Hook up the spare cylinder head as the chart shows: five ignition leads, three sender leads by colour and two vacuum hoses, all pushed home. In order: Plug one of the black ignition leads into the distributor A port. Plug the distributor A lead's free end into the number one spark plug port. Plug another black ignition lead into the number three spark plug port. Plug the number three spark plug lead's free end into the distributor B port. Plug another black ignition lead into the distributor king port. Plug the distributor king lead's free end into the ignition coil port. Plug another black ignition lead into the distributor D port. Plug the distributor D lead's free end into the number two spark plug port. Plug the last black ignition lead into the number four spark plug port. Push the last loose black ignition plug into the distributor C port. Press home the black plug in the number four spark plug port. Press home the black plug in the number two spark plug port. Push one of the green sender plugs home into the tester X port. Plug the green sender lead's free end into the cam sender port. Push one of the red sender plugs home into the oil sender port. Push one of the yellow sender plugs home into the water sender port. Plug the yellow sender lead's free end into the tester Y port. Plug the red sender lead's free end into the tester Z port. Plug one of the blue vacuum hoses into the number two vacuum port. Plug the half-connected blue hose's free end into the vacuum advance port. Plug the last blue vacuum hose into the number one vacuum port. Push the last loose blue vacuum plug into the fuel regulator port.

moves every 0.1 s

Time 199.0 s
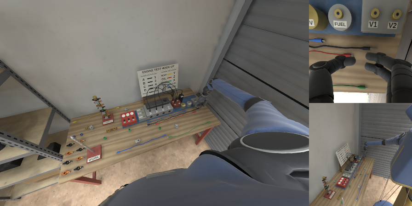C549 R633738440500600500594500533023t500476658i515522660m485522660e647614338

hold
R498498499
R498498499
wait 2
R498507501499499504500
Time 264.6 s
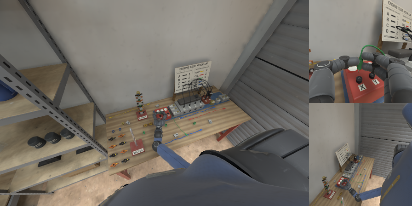C549 R518723412510500600599495490004t500486657i515511660m485513660e583691254

R503471527
R504466533e506497526
R504463535e507497529
R504463534e506497528
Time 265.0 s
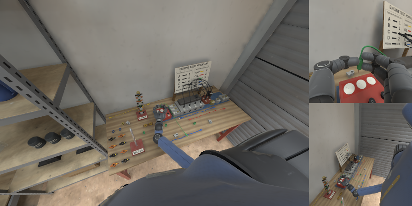C549 R520709426510500600599495490004t500486657i515511660m485513660e585690263

R503468529
R502475521
R500493501
R498508483
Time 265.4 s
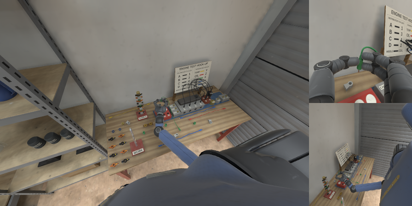C549 R521700434510500600599495490004t500486657i515511660m485513660e586690269

R495520468
R494525461e501501475
R493528459
R495528461
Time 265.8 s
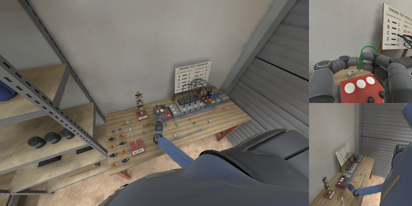C549 R519711420510500600599495490004t500486657i515511660m485513660e586691259

R495529471
R497527482
R499520491e496501498
R500512496
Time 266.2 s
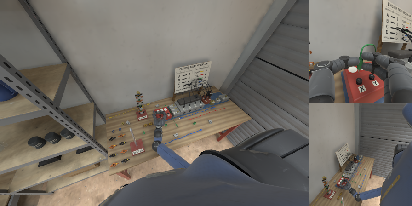C549 R518722411510500600599495490004t500486657i515511660m485513660e583691253

hold
R499500499
hold
hold
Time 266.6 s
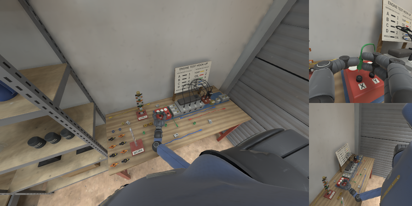C549 R518723411510500600599495490004t500486657i515511660m485513660e583691253

R500504495503500497500
R501509492505500496500
R501508494504500497500
R500503498
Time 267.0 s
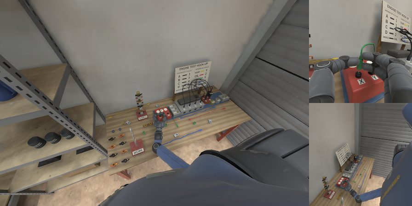C549 R518726410510496599599492490004t500486657i515511660m485513660e582691252

R500502501
R500503501
R500505500
R500506499
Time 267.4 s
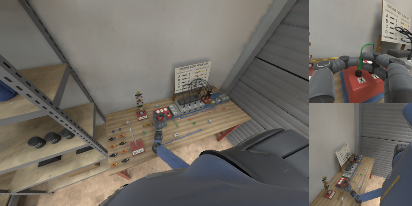C549 R518728410510495599599492490004t500486657i515511660m485513660e581692253

hold
R500504498
R500504499
hold
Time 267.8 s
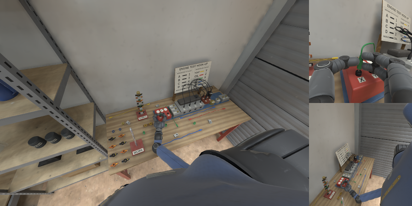C549 R519728411510495599599492490004t500486657i515511660m485513660e581692254

hold
R500506499
R500508499
R500508498
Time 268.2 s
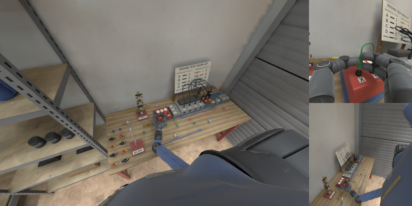C549 R519729411510495599599492490004t500485657i515511659m485513660e581692254

Rt500515492i500488494m500486493
hold
hold
R499507498
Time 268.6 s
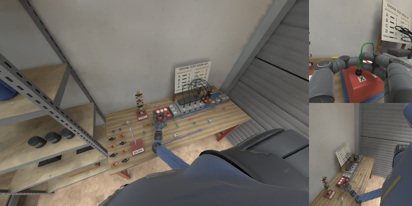C549 R519729411510495599599492490003t500486658i515511660m485513660e580692254

R499509498t500515491i500486493
R500511498
R500512498
R499512498
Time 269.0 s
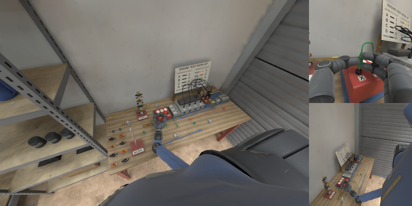C549 R519730411510494599599492490004t500486659i515512661m485513660e580692254

hold
R499509498
R500506498
hold
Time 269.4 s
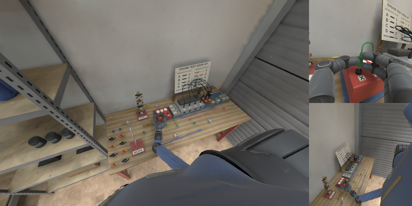C549 R519729411510495599599492490004t500486659i515512661m485513660e580692254

hold
R499501498
R499497498e504499502
R499496500
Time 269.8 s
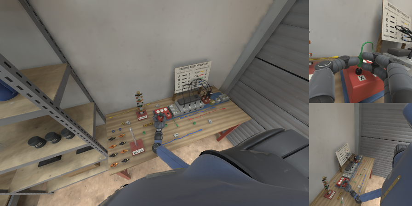C549 R519729410510495599599492490004t500486659i515511661m485512660e581692254

R499496502
R499498501
R499499499
R500501499
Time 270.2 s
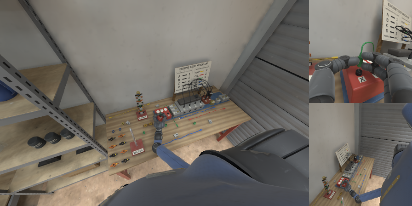C549 R518729411510495599599492490004t500486659i515511661m485512660e581692254

R500502499
R500503499
R499504499
hold
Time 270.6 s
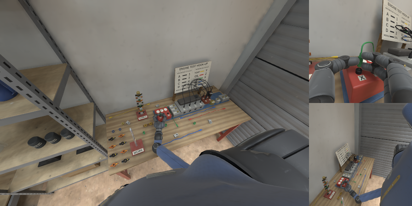C549 R519730411510495599599492490004t500486659i515511661m485513660e580692254

hold
hold
R499501499
R499502498
R500502499
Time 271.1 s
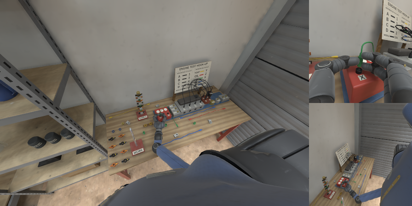C549 R519731411510495599599492490004t500486659i515511661m485513660e580692254

hold
R499500500
R499501500
hold
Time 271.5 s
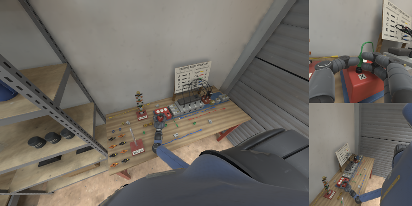C549 R519731411510495599599492490004t500486659i515511661m485512660e580692254

R498501500
hold
R499501499
hold
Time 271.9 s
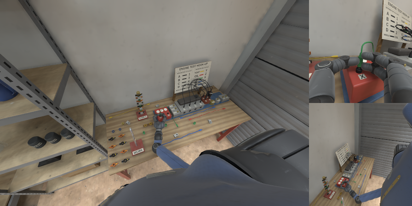C549 R518731411510495599599492490004t500486659i515511661m485513660e580692255

hold
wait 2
R499502500
R499504499
R499506499
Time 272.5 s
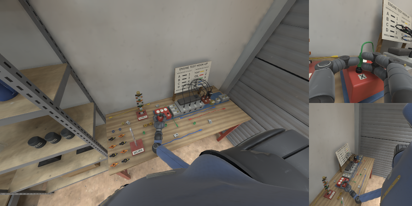C549 R519731411510495599599492490004t500486659i515511661m485513660e580692255

R499509499
R499510498
R499510499
hold
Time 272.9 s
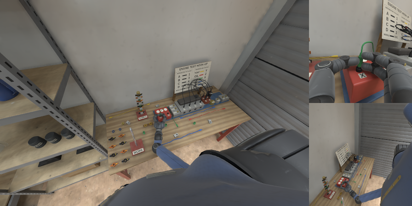C549 R519732412510494599599492490004t500486659i515512661m485513660e579692255

R499507499
R499506500
R499505500
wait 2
R499504500t500508495i500492496m500492496
R499502500t500499500i500499500m500499500
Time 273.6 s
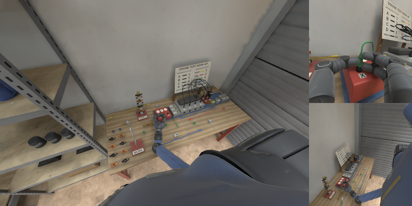C549 R519732411510495599599492490004t500486659i515512661m485513660e579692255

R499500500t500498500i500501500m500501500
R499498500t500497500i500503500m500503500
R499494501498500502500t500496500i500505500m500504500
R500489502495500504500t500496500i500507500m500505500
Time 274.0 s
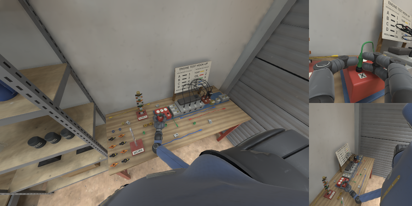C549 R519731411510496599599492490009t500483659i515514661m485515661e580692253

R500490501
Rt500499500i500502499m500502499
Rt500501500m500500499
Rm500499500
Rt500505500i500495500m500496500
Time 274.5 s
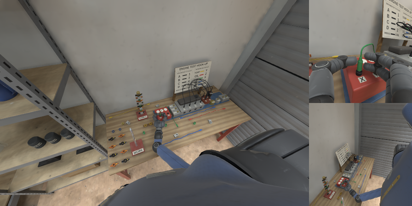C549 R519729411510500600599495490015t500481659i515518660m485518660e581692253

Rt500505500m500495500
Rt500505500i500495500m500495500
Rt500499500i500494500m500500499
Rt500498499i500494499m500500499
